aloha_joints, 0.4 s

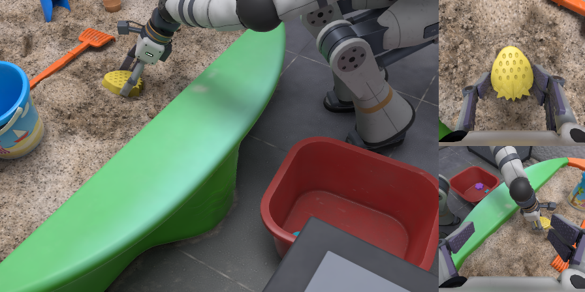R joints 145 69 78 110 133 54 -63, 485 -153 489, 4 75 -66, 100 -4 1, 120. L joints 115 0 75 60 44 52 70, 637 -40 233, 52 -10 -85, -22 -98 -2, 72. Torso joints 41. Camera 655 990 1050, -16 -67 -72, -98 22 1
[2.011, 0.004, 1.308, 1.048, 0.771, 0.903, 1.223, 0.60, 2.525, 1.198, 1.356, 1.924, 2.315, 0.936, -1.101, 1.00, 0.041]

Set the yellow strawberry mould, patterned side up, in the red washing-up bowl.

[2.055, 0.045, 1.319, 1.157, 0.778, 0.963, 1.250, 0.58, 2.525, 1.198, 1.356, 1.924, 2.315, 0.936, -1.101, 1.00, 0.041]
